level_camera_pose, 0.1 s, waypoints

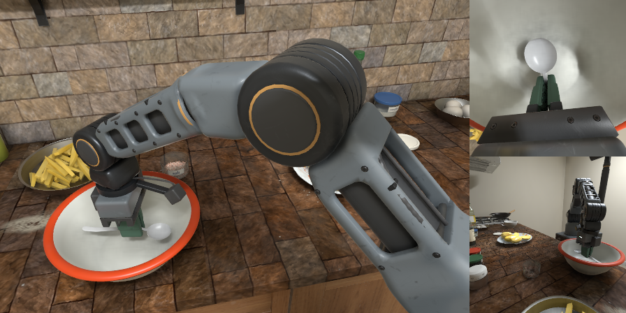R -195 467 452, 4 100 0, -1 0 -100, 5. Camera 526, -1 57 82, 100 1 0
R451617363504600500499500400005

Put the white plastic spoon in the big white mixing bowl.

R451620363504600500499500400000
